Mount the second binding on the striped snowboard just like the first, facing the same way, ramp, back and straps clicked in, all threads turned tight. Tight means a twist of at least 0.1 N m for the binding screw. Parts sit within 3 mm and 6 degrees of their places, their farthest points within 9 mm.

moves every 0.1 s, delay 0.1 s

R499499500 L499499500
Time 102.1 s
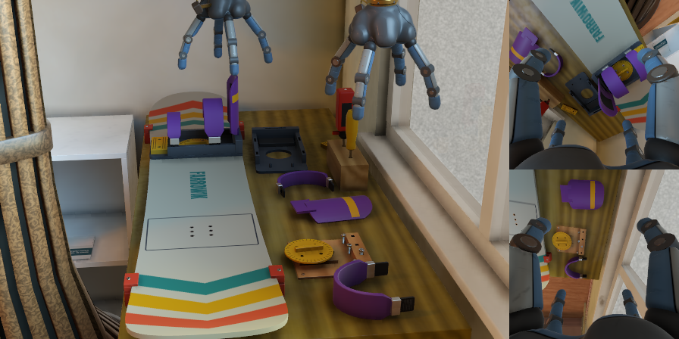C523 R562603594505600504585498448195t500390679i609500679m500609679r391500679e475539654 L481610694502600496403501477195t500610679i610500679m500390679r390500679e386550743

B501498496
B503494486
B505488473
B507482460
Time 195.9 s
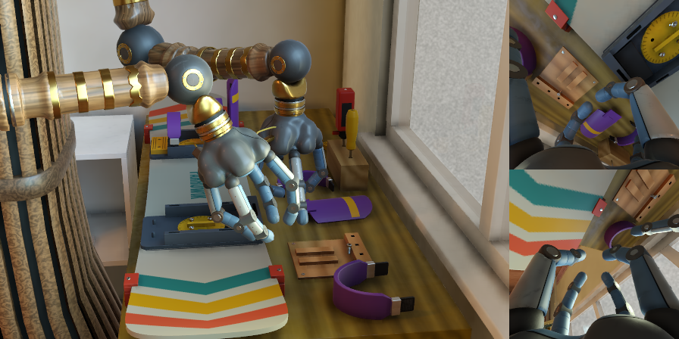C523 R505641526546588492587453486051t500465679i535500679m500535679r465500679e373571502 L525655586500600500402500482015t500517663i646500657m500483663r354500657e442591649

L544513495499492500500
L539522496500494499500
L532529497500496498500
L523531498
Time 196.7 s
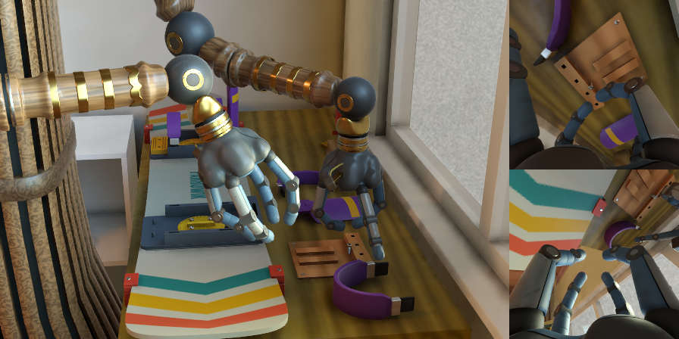C523 R505641526546588492587453486051t500465679i535500679m500535679r465500679e373571502 L548674583500600500404500472015t500517663i646500657m500483663r354500657e464583641

L499504501
hold
hold
hold
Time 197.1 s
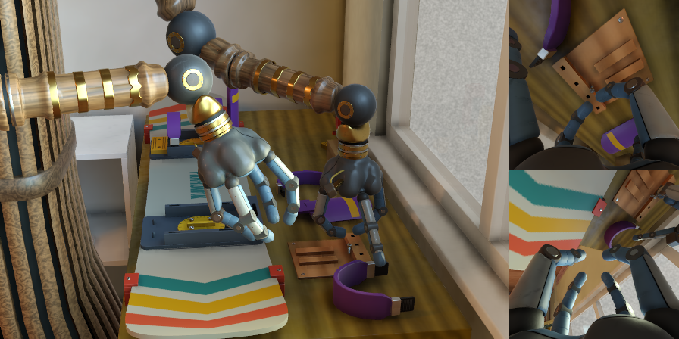C523 R505641526546588492587453486051t500465679i535500679m500535679r465500679e373571502 L548676583500600500404500472015t500517663i646500657m500483663r354500657e464583641

L499503498
L499506496
L499508495
L499508496
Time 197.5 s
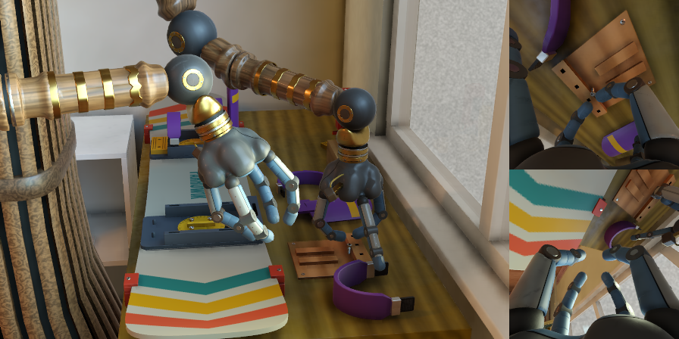C523 R505641526546588492587453486051t500465679i535500679m500535679r465500679e373571502 L548680581500600500404500472015t500517663i646500657m500483663r354500657e465583640

L500506498
L500504500
hold
hold
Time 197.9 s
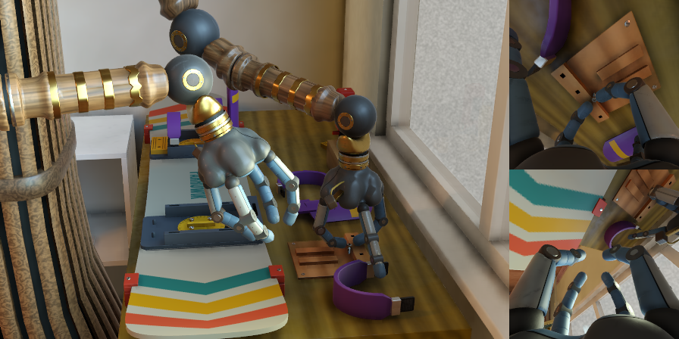C523 R505641526546588492587453486051t500465679i535500679m500535679r465500679e373571502 L548681581500600500404500472015t500517663i646500657m500483663r354500657e466582639

hold
Lt500494500m500505500
hold
Lt500494500m500505500
Lt500494500m500505500
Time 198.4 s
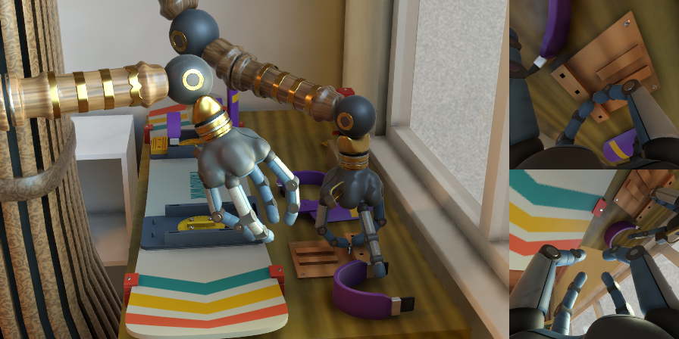C523 R505641526546588492587453486051t500465679i535500679m500535679r465500679e373571502 L548681581500600500404500472004t500511663i646500657m500487663r354500657e466582639

Lt500495500m500505500
Lt500499498i498500501m500503497r501500501
L498500501t500499497i494500505m500504496r506500505
Li492500506r507500506
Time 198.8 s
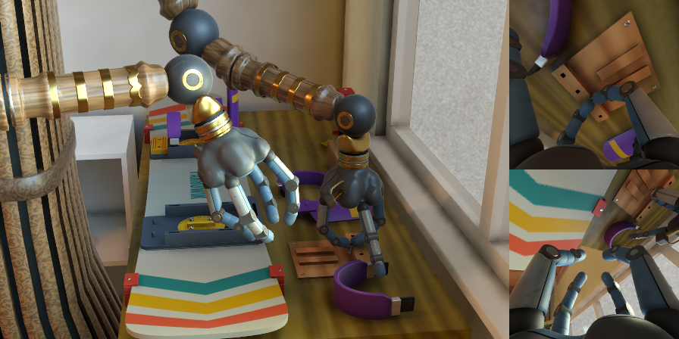C523 R505641526546588492587453486051t500465679i535500679m500535679r465500679e373571502 L548681581500600500404500472003t500511664i643500660m500488663r357500660e466582639

Lr508500506
Li494500505r507500505
Li496500503r507500505
Li495500504
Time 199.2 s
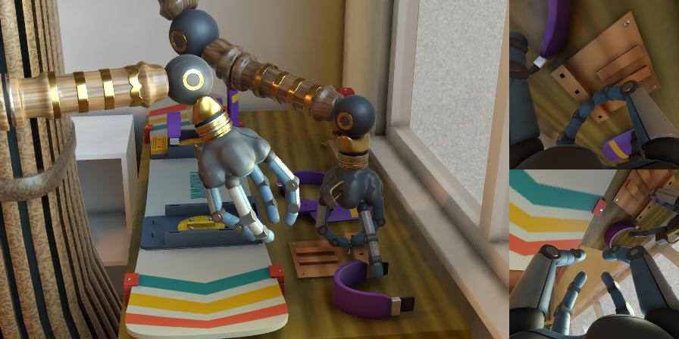C523 R505641526546588492587453486051t500465679i535500679m500535679r465500679e373571502 L548681581500600500404500472003t500511663i636500666m500488663r366500666e466582639

hold
hold
L499498501
L499496501i498500501r501500501
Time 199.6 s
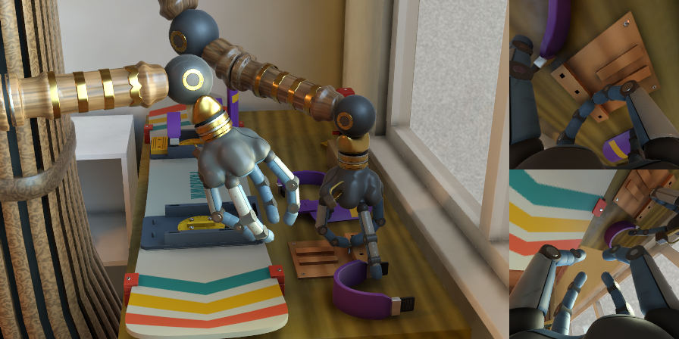C523 R505641526546588492587453486051t500465679i535500679m500535679r465500679e373571502 L548681581500600500404500472003t500511663i633500668m500488663r367500668e466582639

L499492500
L499488500
L496482501
L492476502500501500500
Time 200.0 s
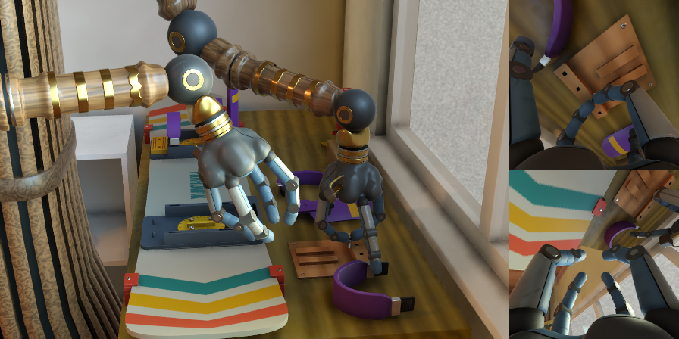C523 R505641526546588492587453486051t500465679i535500679m500535679r465500679e373571502 L547676581500600500404500472003t500511663i631500669m500488663r368500668e464583640

L485471503
L478469505500502500500
L470473508500505500500
L463480510500507501500
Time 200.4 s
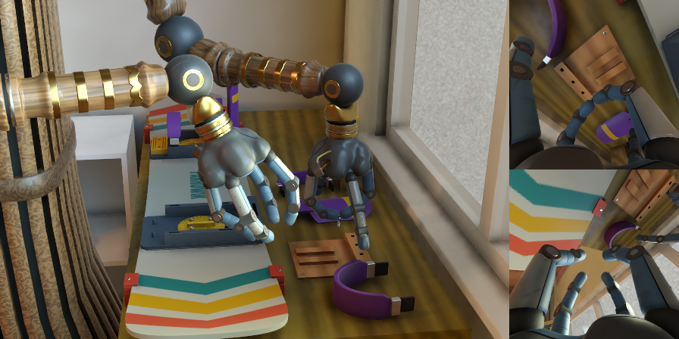C523 R505641526546588492587453486051t500465679i535500679m500535679r465500679e373571502 L538663583501600499403501477003t500511663i631500669m500488663r368500669e454588645

L458488509501507501500
L454493507501508500500
L451498505500507500500
L449500502500504501500
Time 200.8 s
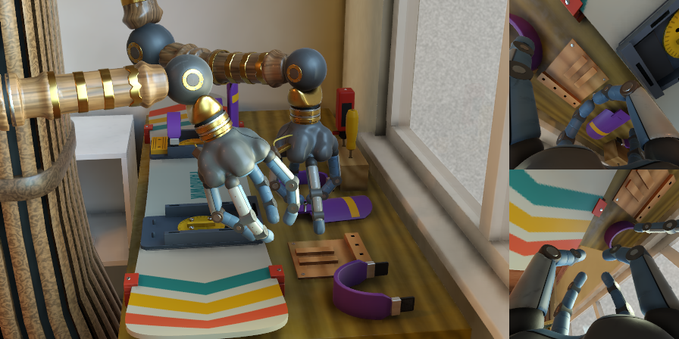C523 R505641526546588492587453486051t500465679i535500679m500535679r465500679e373571502 L519659587501600499401501488003t500511663i631500669m500488663r368500669e436593651

L449501499501502501500
L449501497
L448501496
L449501496
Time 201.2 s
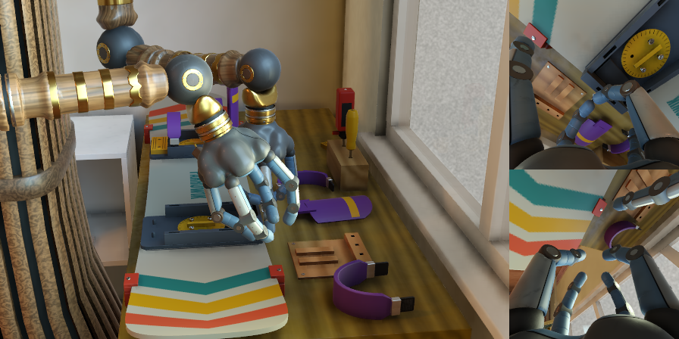C523 R505641526546588492587453486051t500465679i535500679m500535679r465500679e373571502 L497660587501600500401501489003t500511663i631500669m500488663r368500669e419594656

L453503496
L459506497
L469510498
L479512499500501501500
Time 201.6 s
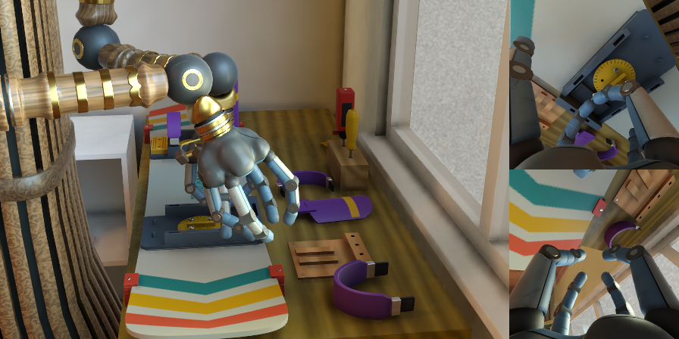C523 R505641526546588492587453486051t500465679i535500679m500535679r465500679e373571502 L478663586501600500401501490003t500511663i631500669m500488663r368500669e406593661

L488512500
L495511500
L498507501
L499503501
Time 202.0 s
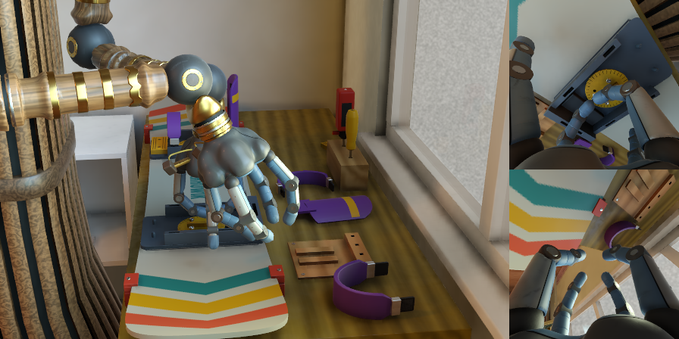C523 R505641526546588492587453486051t500465679i535500679m500535679r465500679e373571502 L476667586500600500400500490003t500511663i631500669m500488663r368500669e405593661

hold
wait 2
L500502502499500499500
L500504502
L500504502
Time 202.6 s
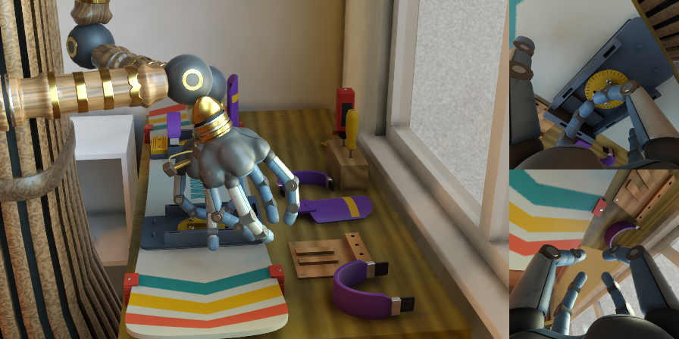C523 R505641526546588492587453486051t500465679i535500679m500535679r465500679e373571502 L476668586501600499400500490003t500511663i631500669m500488663r368500669e404593662

L500503501
L500503501
L500503501
L499503501
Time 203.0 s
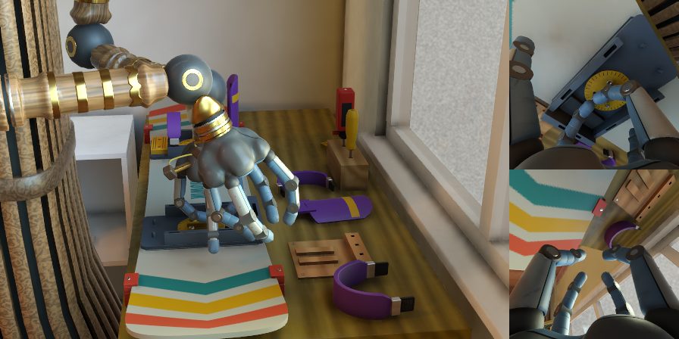C523 R505641526546588492587453486051t500465679i535500679m500535679r465500679e373571502 L476670586501600499400501490003t500511663i631500669m500488663r368500669e404593662

L499503501
L499503501
hold
hold
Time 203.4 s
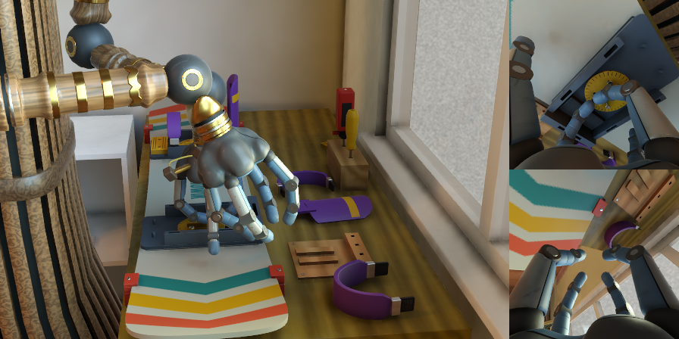C523 R505641526546588492587453486051t500465679i535500679m500535679r465500679e373571502 L476670586501600499400501490004t500511663i631500669m500488663r368500669e404593662

L499501501
L499499501
L499495501
L499493501
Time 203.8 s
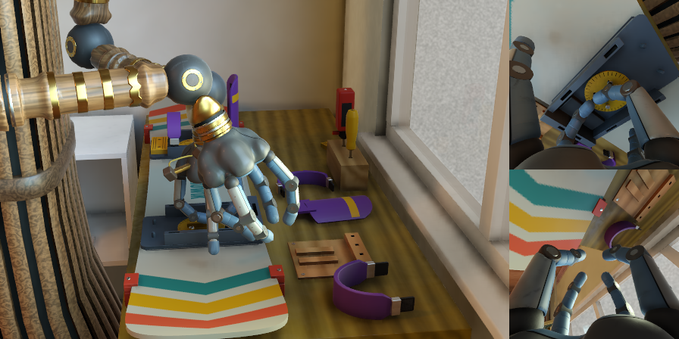C523 R505641526546588492587453486051t500465679i535500679m500535679r465500679e373571502 L476669586501600499400501490003t500511663i631500669m500488663r368500669e404593662

L500493501
L500494501
hold
hold
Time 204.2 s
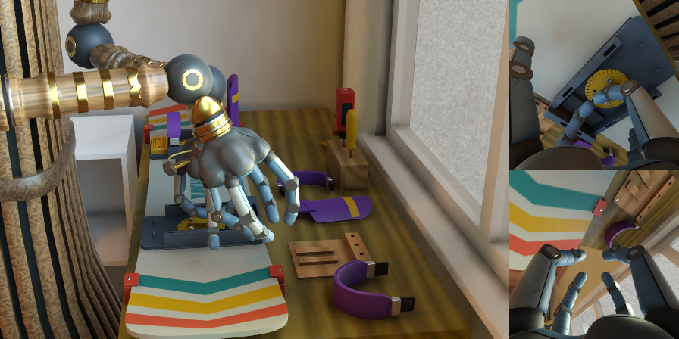C523 R505641526546588492587453486051t500465679i535500679m500535679r465500679e373571502 L476667586501600499400501490003t500511663i631500669m500488663r368500669e404593662

L499500501
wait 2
L499502500501500500500
L498505499
L498506499
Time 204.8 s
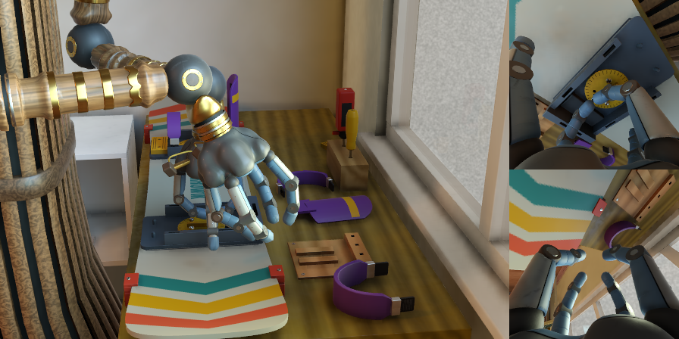C523 R505641526546588492587453486051t500465679i535500679m500535679r465500679e373571502 L476668586501600500400501490003t500511663i631500669m500488663r368500669e404593661

L499504500
L499503501
L499503501
L499503501
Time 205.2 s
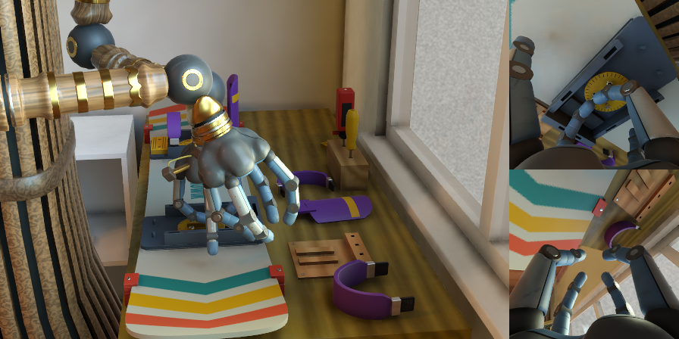C523 R505641526546588492587453486051t500465679i535500679m500535679r465500679e373571502 L475670586501600500400501490003t500511663i631500669m500488663r368500669e404593661

L500503501
hold
hold
hold
L500501502
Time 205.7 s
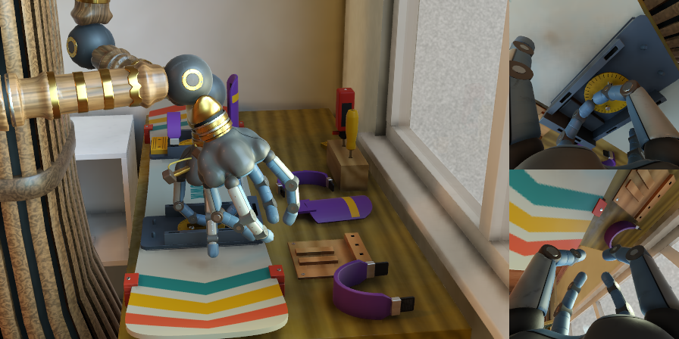C523 R505641526546588492587453486051t500465679i535500679m500535679r465500679e373571502 L476671586501600500400501490003t500511663i631500669m500488663r368500669e405593661

L500503503t500499499
L500503503m500501499
Lt500501500m500499500
Lm500498500
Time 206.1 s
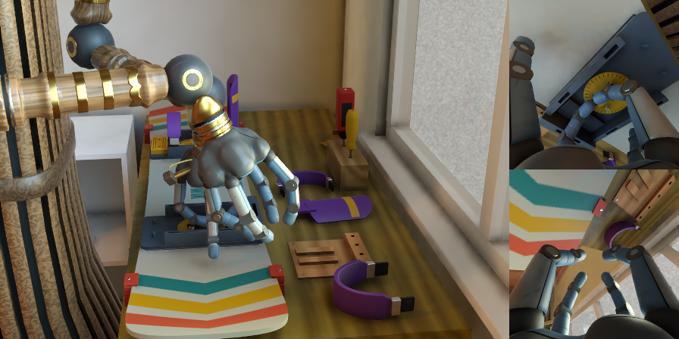C523 R505641526546588492587453486051t500465679i535500679m500535679r465500679e373571502 L476672586501600500400501490004t500511663i631500669m500488663r368500669e404593662

Lt500503500m500497500
Lt500506500i507500496m500495500r494500496
Li511500493r490500493
Li510500492m500498500r489500492
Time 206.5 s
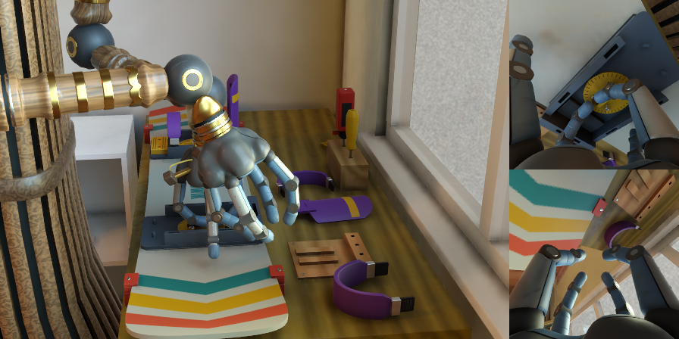C523 R505641526546588492587453486051t500465679i535500679m500535679r465500679e373571502 L476672586501600500400501490013t500516663i638500664m500483663r363500665e404593662

Li506500494r492500493
Li505500496
Li506500494r496500496
Lr497500497
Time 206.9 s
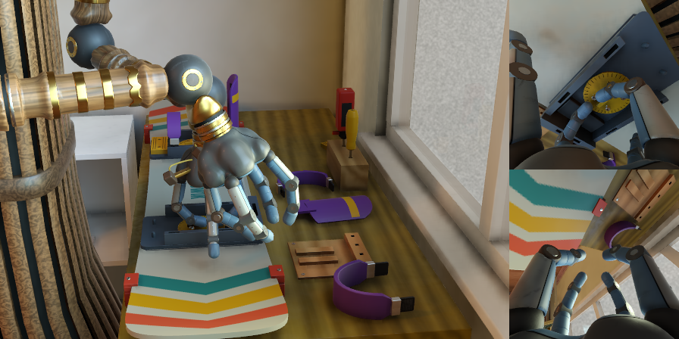C523 R505641526546588492587453486051t500465679i535500679m500535679r465500679e373571502 L476672586501600500400501490015t500517663i641500662m500483663r358500662e404593662

Li505500496
L499498501i503500497
L499493501r497500497
L499487500i505500496r497500497
L500477500i505500496r497500497
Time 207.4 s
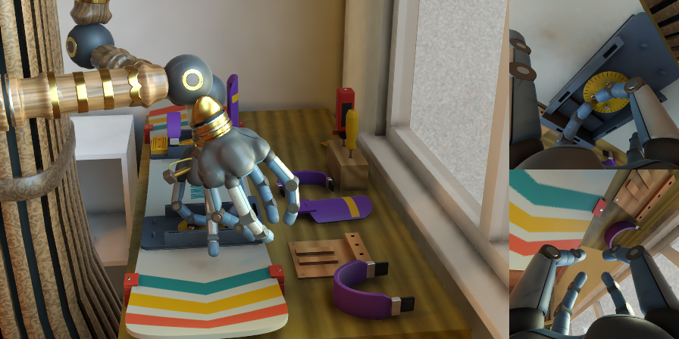C523 R505641526546588492587453486051t500465679i535500679m500535679r465500679e373571502 L476670586501600500400501490015t500517663i640500663m500483663r360500663e404593662

L500469501r497500497
L500470501500500501500i504500497r497500497
L499476501
L499487501r495500496
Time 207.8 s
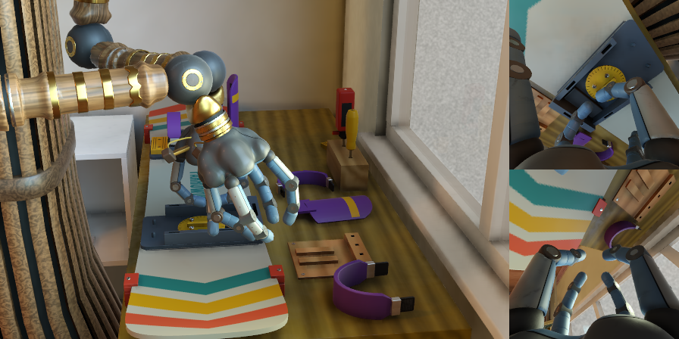C523 R505641526546588492587453486051t500465679i535500679m500535679r465500679e373571502 L476658586500600500400500490015t500517663i646500658m500483663r363500665e404593661

L499496501r494500495
hold
Lr495500496
Lr495500496 B500501500
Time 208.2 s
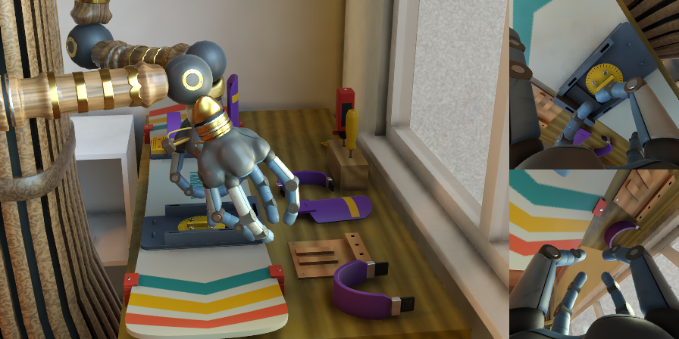C523 R505641526546588492587453486051t500465679i535500679m500535679r465500679e373571502 L476655586500600500400500490015t500517663i645500658m500483663r360500663e404593661

Lr495500496 B500509501
L500500501r497500497 B501524502
B501539503
B501549503
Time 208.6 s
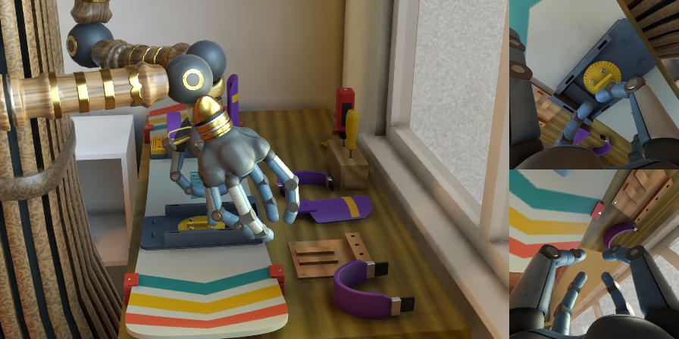C523 R505641532546588493587453486051t500465679i535500679m500535679r464500679e373571511 L476656592500600501401500490015t500517663i645500658m500483663r355500659e403593671

B501552504
B501549504
B501539503
B501525502
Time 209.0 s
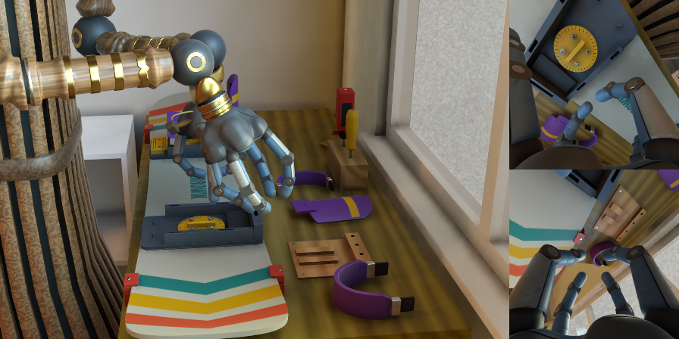C523 R504640558547588492587453488051t500465679i535500679m500535679r464500679e373571532 L474655618500600500401500489015t500517663i645500658m500483663r354500658e402593692

hold
hold
hold
hold
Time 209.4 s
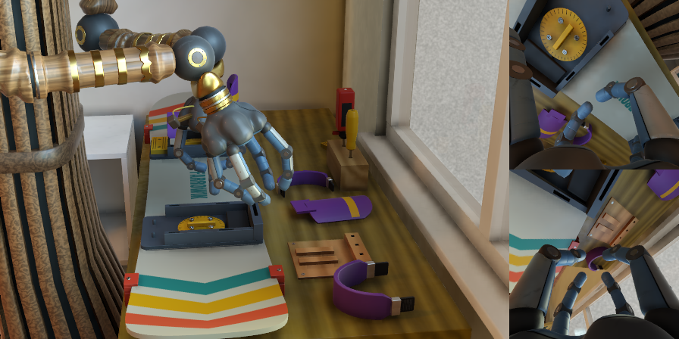C523 R504641560546588493587453487051t500465679i535500679m500535679r464500679e373571534 L474656620500600500401500488015t500517663i645500658m500483663r354500658e402593694

hold
hold
hold
hold
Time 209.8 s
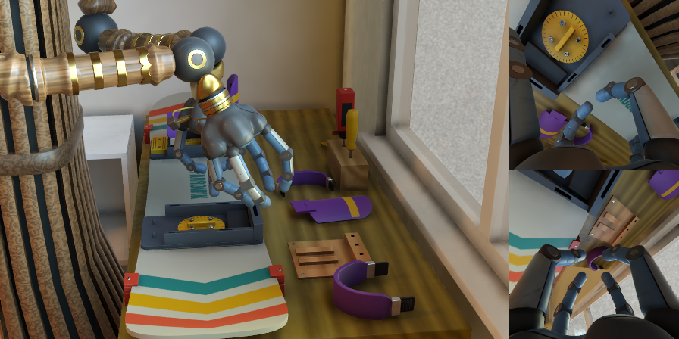C523 R504641561547588493587453488051t500465679i535500679m500535679r464500679e373571534 L474656621500600500401500488015t500517663i645500658m500483663r354500658e401593694

hold
hold
R504497505501500499500 L501498505499502498500
R509494511 L503496512499504496500
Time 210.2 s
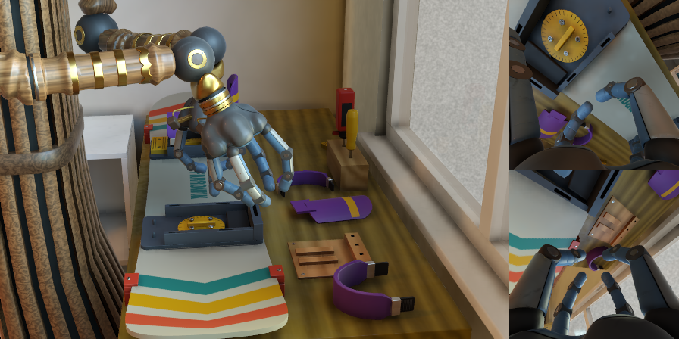C523 R504641561547588493587453487051t500465679i535500679m500535679r464500679e373571534 L474655621500600500401500489015t500517663i645500658m500483663r354500658e400593695

R516491517502499498500 L505493519498506494500
R522488522504498497500 L507491525498508492500
R529485527505498496500 L509489531498511490500
R533483530506498496500 L511488535498513488500
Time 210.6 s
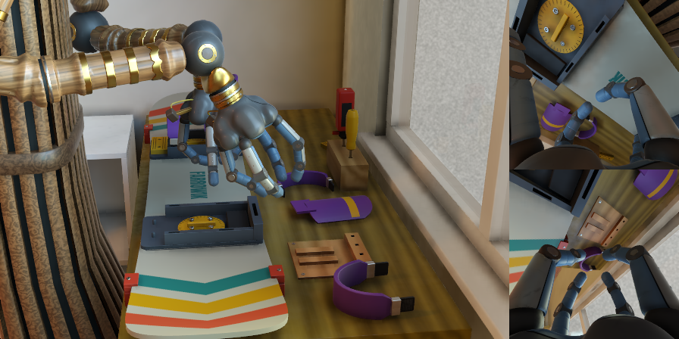C523 R515635570551586499585449487051t500465679i535500679m500535679r464500679e381577538 L479651631512599495401512502015t500517663i645500658m500483663r354500658e390591700

R535482532506498495500e530518514 L511487537498513487500
R535482533506498495500e530517514 L511487538498513486500
R535482533506498495500e530516517 L511487538499512486500
R534482533506498495500 L511487536500512486500
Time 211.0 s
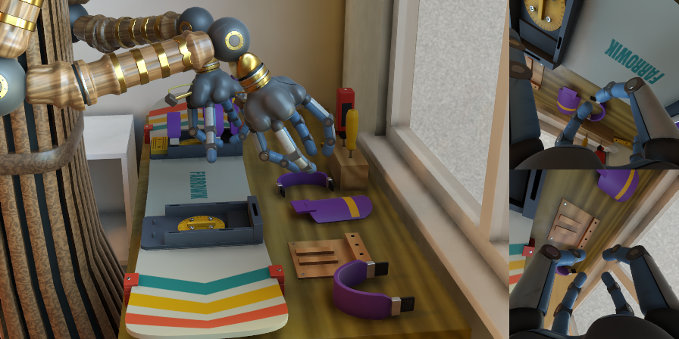C523 R530629582556582507582445485051t500465679i535500679m500535679r464500679e395585544 L484646645527596488406529519015t500517663i645500658m500483663r354500658e376585710

R532483533506498496500 L510488532501510487500
R530484534505497497500 L508490527501508489500
R525486537504496498500 L506493520500506492500
R518490541502496501500 L503496513500504495500
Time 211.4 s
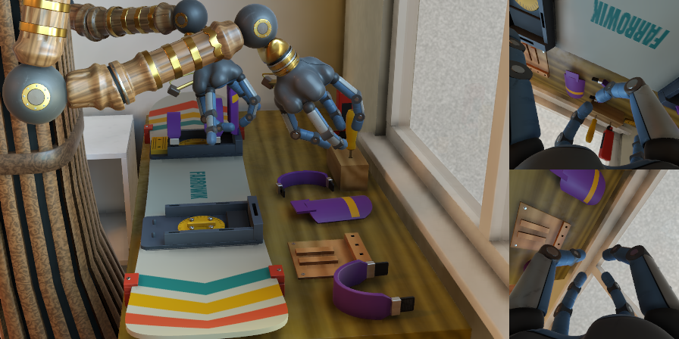C523 R545621597560578515580442484051t500465679i535500679m500535679r464500679e409591554 L490641658541590482417544533015t500517663i645500658m500483663r354500658e368580718

R510493545501495504500 L501498506501502497500
R504496548499494506500
R501497549498494507500
R500498551498494508500
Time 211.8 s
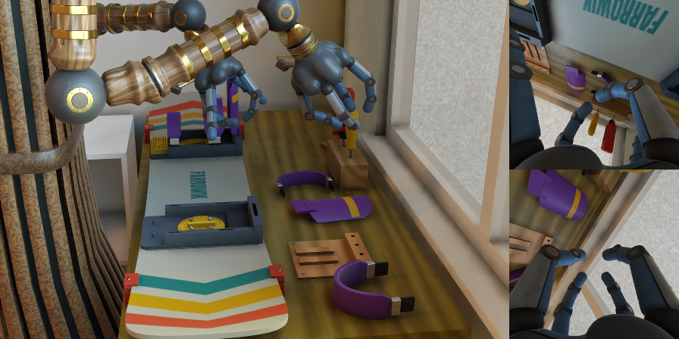C523 R551619618553582520585448490051t500465679i535500679m500535679r464500679e424594565 L491640660543588481419547535015t500517663i645500658m500483663r354500658e367579719

R499499551498493508500
R498499551498493508500
R499498551499493508500
R499498551499493509500
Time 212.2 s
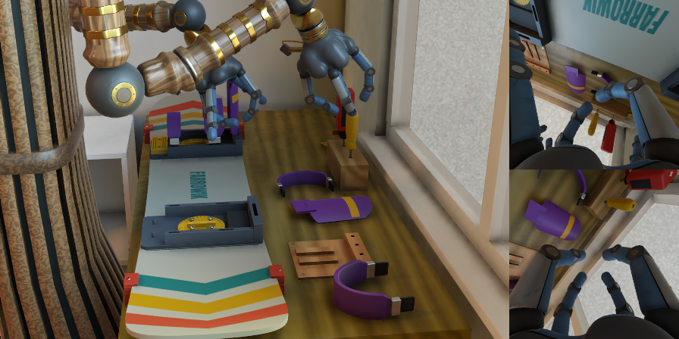C523 R551619641540589523591459500051t500465679i535500679m500535679r464500679e439593579 L491641660543588482419547535015t500517663i645500658m500483663r354500658e367579719

R500498551498494509500
R501498551497495509500
R502499551495496509500e533484546
R503499551493498509500
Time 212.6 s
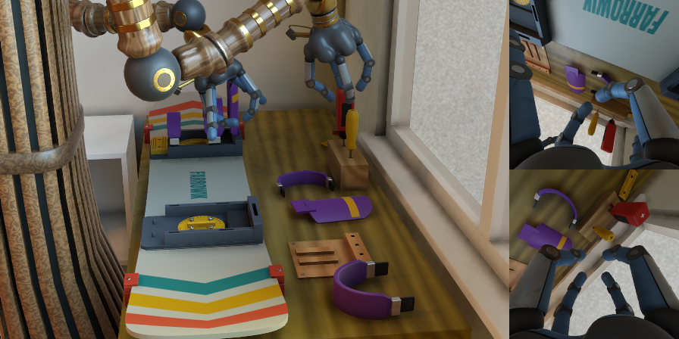C523 R553619664525594522596472509051t500465679i535500679m500535679r464500679e455588597 L491641661543588482419547535015t500517663i645500659m500483663r354500658e367579719

R504498551492500510500
R506498548491502510500
R506501545491502509500 L499499499
R505504539491501508500
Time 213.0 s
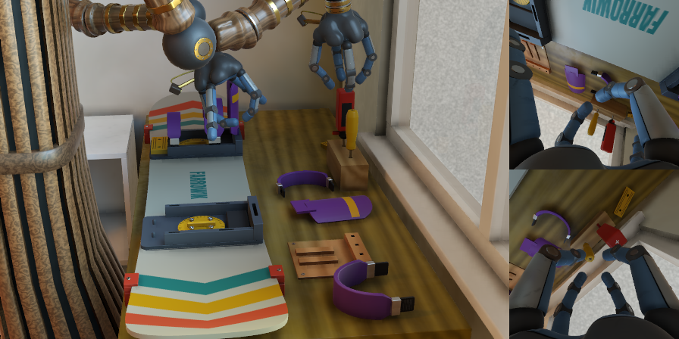C523 R556620686510599510599489511051t500465679i535500679m500535679r464500679e472575619 L491641661543588482419547535015t500517663i645500658m500483663r354500658e367579719

R503506530494501506500
R502508521496501504500
R500510511498501502500
R499508503
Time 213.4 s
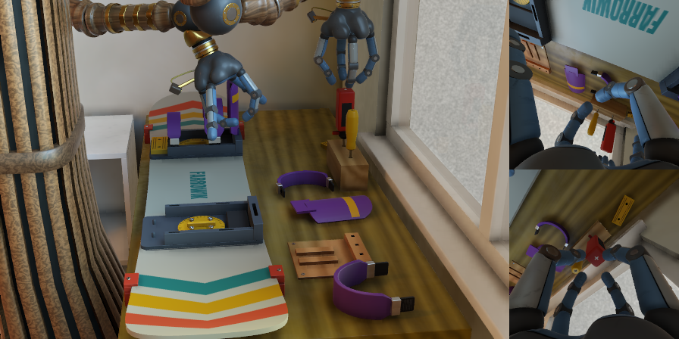C523 R558624699500600500600500510051t500465679i535500679m500535679r464500679e480564630 L491640661543588482419547535015t500517663i645500658m500483663r354500658e367579719

R499505499501500500500
hold
hold
hold
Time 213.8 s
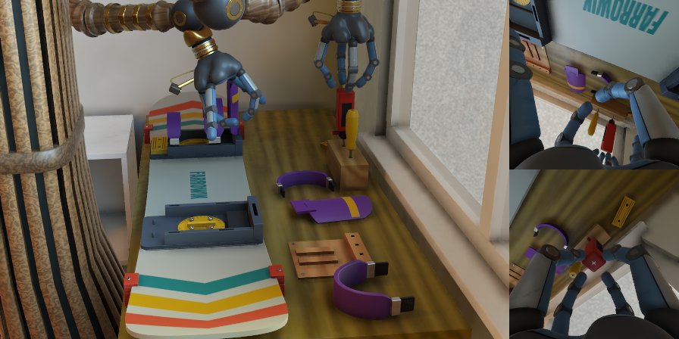C523 R558626699500600500600500510051t500465679i535500679m500535679r464500679e480564629 L491640661543588482419547535015t500517663i645500658m500483663r354500658e367579719

hold
hold
R499499498 L499500497
hold
hold
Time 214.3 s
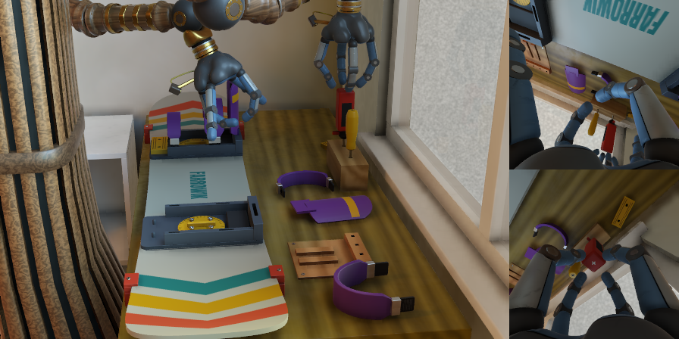C523 R558626699500600500600500510051t500465679i535500679m500535679r464500679e480564629 L491641660543588482419547535015t500517663i645500658m500483663r354500658e367579719

hold
R500504498
R500510498
R499515499500500499500
R499518499
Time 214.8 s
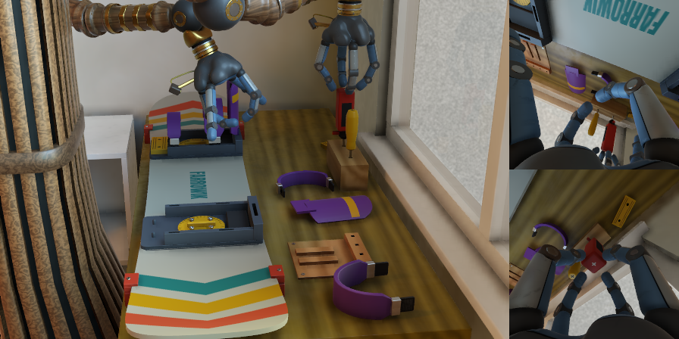C523 R558629698500600500600500509051t500465679i535500679m500535679r464500679e480565629 L491641660543588482419547535015t500517663i645500658m500483663r354500658e367579719

R498520499
R499518499
R499517499
R500516499
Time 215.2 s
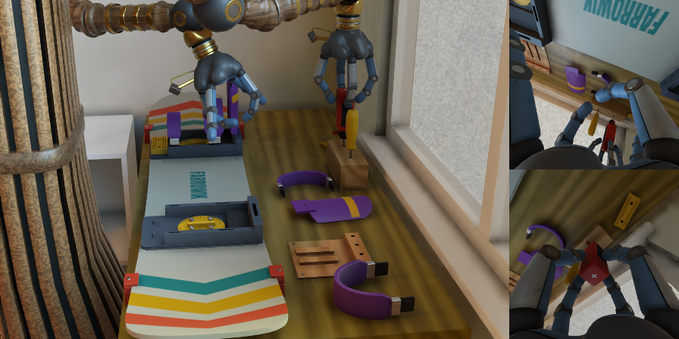C523 R558638698501600500600499509051t500465679i535500679m500535679r464500679e480565629 L491641660543588482419547535015t500517663i645500658m500483663r354500658e367579719

R500513499
R499508498
R499503499
hold
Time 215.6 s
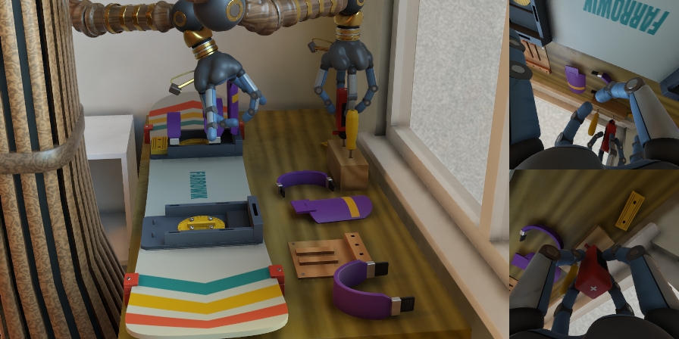C523 R558643698501600500600499510051t500465679i535500679m500535679r464500679e480565628 L491641660543588482419547535015t500517663i645500658m500483663r354500658e367579719

R499499499
Rt500504500i497500500m500498500r503500500
Rt500506500i495500500m500495500r505500500
Rt500506500
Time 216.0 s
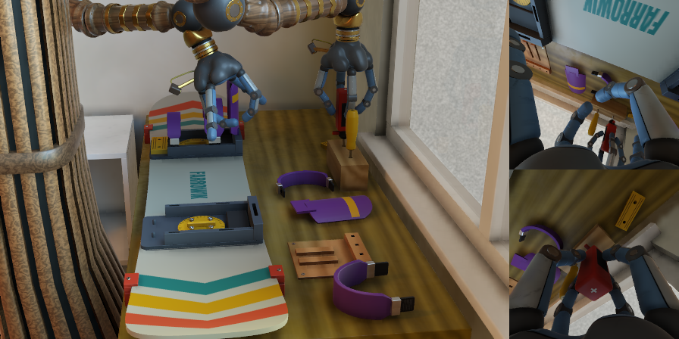C523 R558643698501600500600499510044t500469679i532500679m500532679r468500679e480565628 L491641660543588482419547535015t500517663i645500658m500483663r354500658e367579719

Rt500506500i495500500m500495500r505500500
Rt500506500i495500500m500495500r505500500
Rt500501500i495500500m500501500r505500500
Rt500507497i491500496m500490496r509500496
